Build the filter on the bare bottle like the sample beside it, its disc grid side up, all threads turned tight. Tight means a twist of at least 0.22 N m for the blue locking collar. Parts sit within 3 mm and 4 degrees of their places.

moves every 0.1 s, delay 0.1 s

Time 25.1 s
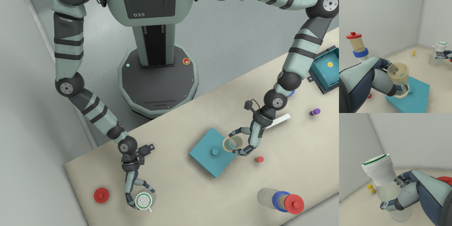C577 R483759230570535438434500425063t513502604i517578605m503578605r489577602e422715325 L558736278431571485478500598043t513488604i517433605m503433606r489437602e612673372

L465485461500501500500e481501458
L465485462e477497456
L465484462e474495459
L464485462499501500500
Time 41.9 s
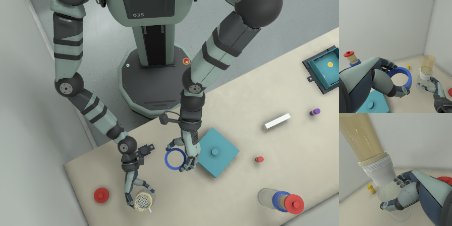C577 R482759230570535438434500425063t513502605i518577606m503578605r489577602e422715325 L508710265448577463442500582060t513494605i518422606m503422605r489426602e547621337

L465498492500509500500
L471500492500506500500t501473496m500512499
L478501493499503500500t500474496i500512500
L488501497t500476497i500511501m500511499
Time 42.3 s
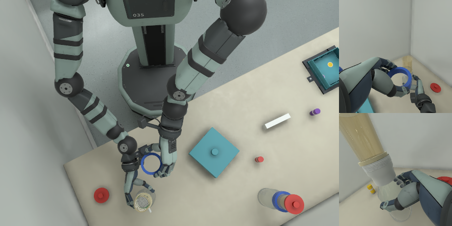C577 R482759230570535438434500425063t513502605i518577606m503578605r489577602e422715325 L491710261443577471454500589059t513494605i517423606m503422605r489426602e540624334

Lt500478497i500510501
L501499501500500501500t500479497m501510499r501503500
Li500509500
Rt500527497i498485500r501495501 Lt500478497i500510500
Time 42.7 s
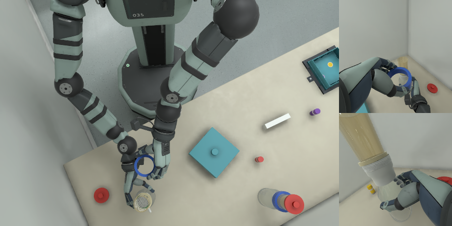C577 R482759230570535438434500425063t513502605i518577606m503578605r489577602e422715325 L488710260443577471455500589059t513494605i518422606m503422605r489426602e538625333

hold
hold
L501499502t500480498i499508501
Rt501525498i499486500r501496500 L502499502m500509500
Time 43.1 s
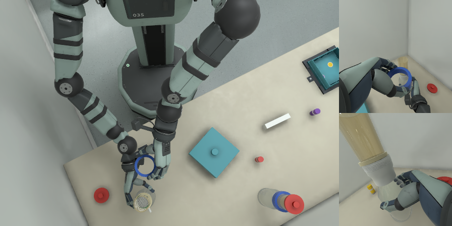C577 R482759230570535438434500425063t513502604i517578606m503578605r490578602e422715325 L488710260442576471455500589059t513494604i518423606m504422605r490426602e538625333

Rt501523498i499487500 Lt500481498
Rt500522499i499488500m500494500 Lt500480498
Rt500521499i499489500 Lt500478497i500510500m500510499
Rt500520499m500495500r500497500 Lt500477497i500511500
R500500502t500519499i500490500 Lm500511499
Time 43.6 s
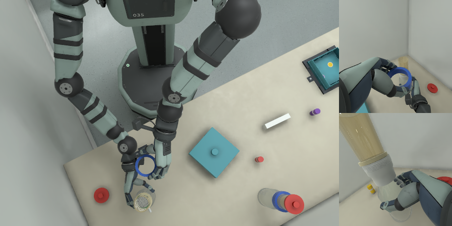C577 R482759230570535438434500425064t513502604i517578605m503578605r490577602e422715325 L489710260442576471455500589059t513494604i517422606m503422605r490426602e538625333

R500500503 Lm500510499 B502501500
R499499505t500518500i499491501 Lt500478497i500509500 B504502499
R498499506t500517500m500496500 Lt500479498i500509501 B505503499
R498499507t500516500 Lt500480498 B506504499
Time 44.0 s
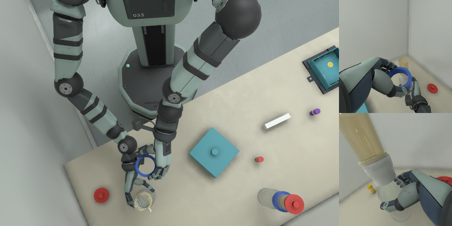C577 R482759230570535438434500425064t513502604i518578605m503578605r490578602e422715324 L489710259442576471455500589059t513494604i518423606m503422605r490426602e539625332

R498499509t501519499i499490500m500495500 Lt500481498i500508501m501509499 B508505498
R497500510500499500500t501523499i500488500m500494500r500496500 Lt500480498i500509500 B510505497
R497500510t501525499i500487500e492504505 Lt500478497i500510500m500510499 B511506497
R496499511t501524499 B512506498
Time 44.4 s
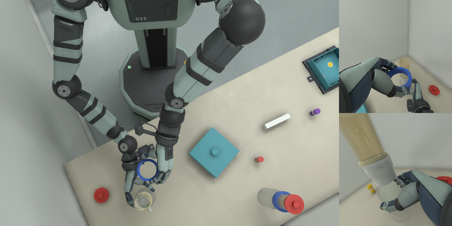C577 R482759230570535438434500425064t513501604i517577606m503578605r490577602e420715322 L490710256442576471456500590059t513494604i518423606m504422605r490426602e541625329

R496499513t501523499i499488500 B513507498
R496499514500499500500 B514507497
R496499514 Lt500480498i499508501m501509499 B514508497
R495499513 B514508497
